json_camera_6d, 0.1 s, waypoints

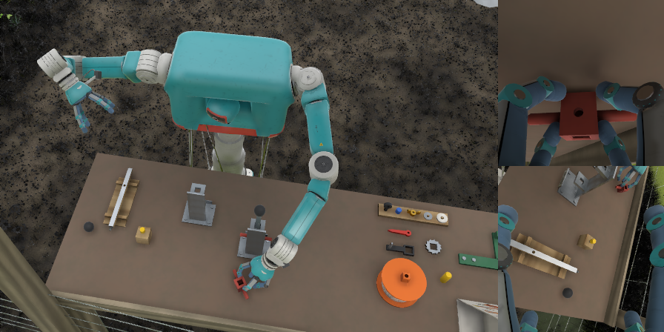R -492 -160 1639, 56 75 35, -41 62 -67, 126, tips 0 -73 123, 72 0 123, 0 72 123, -72 0 123. L -1 385 1682, -50 60 62, 80 60 6, 45, tips 0 27 123, 26 0 123, 0 -32 125, -29 0 125. Base. Camera 2458, 5 -56 -83
{"right": {"position": [-0.492, -0.160, 1.639], "rotation": [0.721, -0.235, -0.652, -0.407, 0.618, -0.672], "gripper": 0.126, "thumb": [0.000, -0.073, 0.123], "index": [0.072, 0.000, 0.123], "middle": [0.000, 0.072, 0.123], "ring": [-0.072, 0.000, 0.123]}, "left": {"position": [-0.001, 0.385, 1.682], "rotation": [0.331, -0.526, 0.783, 0.799, 0.598, 0.064], "gripper": 0.045, "thumb": [0.000, 0.027, 0.123], "index": [0.026, 0.000, 0.123], "middle": [0.000, -0.032, 0.125], "ring": [-0.029, 0.000, 0.125]}, "base": [0.000, 0.000, 0.000]}

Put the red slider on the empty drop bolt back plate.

{"right": {"position": [-0.492, -0.161, 1.639], "rotation": [0.720, -0.236, -0.652, -0.407, 0.617, -0.673], "gripper": 0.126, "thumb": [0.000, -0.073, 0.123], "index": [0.072, 0.000, 0.123], "middle": [0.000, 0.072, 0.123], "ring": [-0.072, 0.000, 0.123]}, "left": {"position": [0.001, 0.359, 1.644], "rotation": [0.337, -0.522, 0.783, 0.795, 0.604, 0.061], "gripper": 0.029, "thumb": [0.000, 0.027, 0.123], "index": [0.026, 0.000, 0.123], "middle": [0.000, -0.021, 0.122], "ring": [-0.018, 0.000, 0.121]}, "base": [0.000, 0.000, 0.000]}
